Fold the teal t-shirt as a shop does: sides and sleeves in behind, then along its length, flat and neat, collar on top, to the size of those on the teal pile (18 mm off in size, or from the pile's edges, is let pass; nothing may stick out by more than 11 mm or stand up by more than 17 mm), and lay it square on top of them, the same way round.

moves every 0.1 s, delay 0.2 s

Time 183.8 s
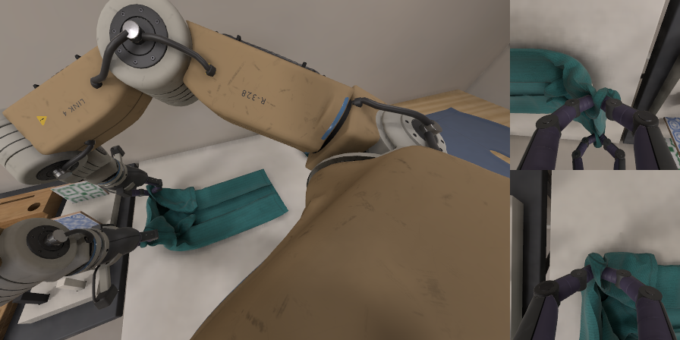C549 R421607317494594532594494534001t500494645i500513643e473516305 L435603281495592539407509466000t500509646i500492646e406517217 E446549

R494509496501500503500 L491513495500500503500
R494508496500500503500 L492513495500500503500
R494508497500500503500 L492512496500500503500
R495508497e497514499 L493511496500500503500
R496507497500500502500e497515498 L493510496500499503500
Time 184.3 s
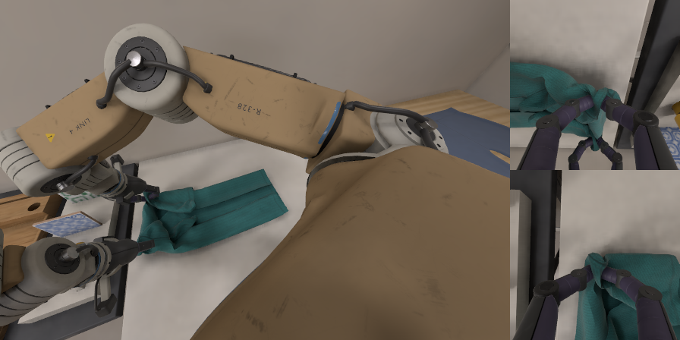C549 R417613315490594533594498534001t500494645i500513643e472523304 L429611278489591539406504466000t500509646i500492646e405521217 E446549

R497506497500500502500 L494508497
R497505498 L496507498499500502500
L498504498
hold
hold
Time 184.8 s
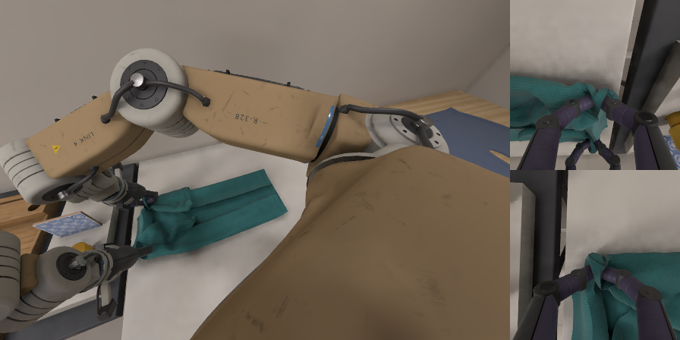C549 R414617314488594533594500535001t500494645i500513643e470528303 L426617277486591538406500466000t500509646i500492646e404525217 E446549

R501499500500500501500
hold
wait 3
R502498500 L501498500
L501498501
hold
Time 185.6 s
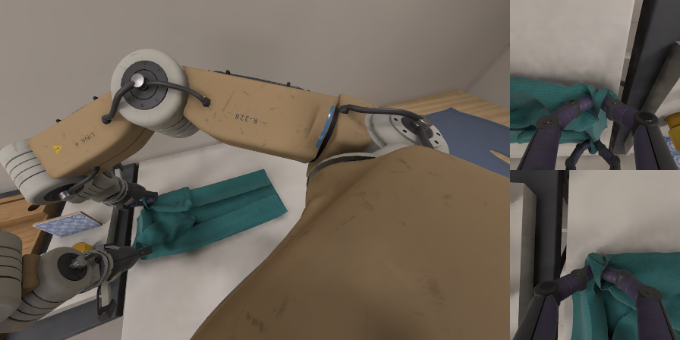C549 R414617314487594533594501535001t500494645i500513643e470528303 L426617277485591538406499466000t500509646i500492646e404525217 E446549

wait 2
Rt500520488i500473487
Rt500507495i500486495
Rt500492500i500501502
Rt500487501i500507503
Rt500487501i500508503
Ri500507503
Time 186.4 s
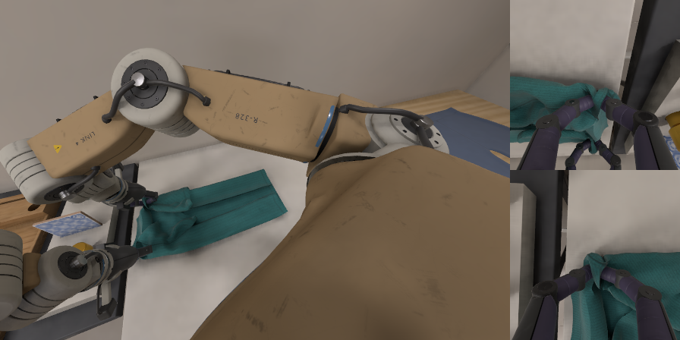C549 R414617314487594533594501535004t500491645i500512643e470528303 L426617277485591538406499466000t500509646i500492646e404525217 E446549

Rt500498500i500503501
Rt500501500
Rt500502500i500495499
Rt500505499i500490497
Rt500506498i500489496
Ri500493498
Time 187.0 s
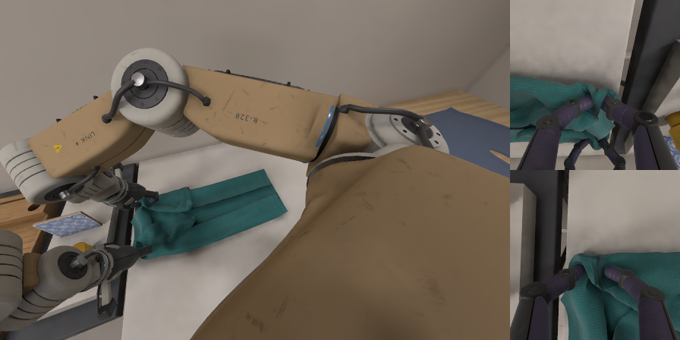C549 R414617314487594533594501535022t500480646i500519647e470528303 L426617277485591538406499466000t500509646i500492646e404525217 E446549

R502495500t500502500i500499500
R503488500499500499500t500499501i500502502
R505482500498500499500
R507480500497500499500i500502501
R512479502497500499500
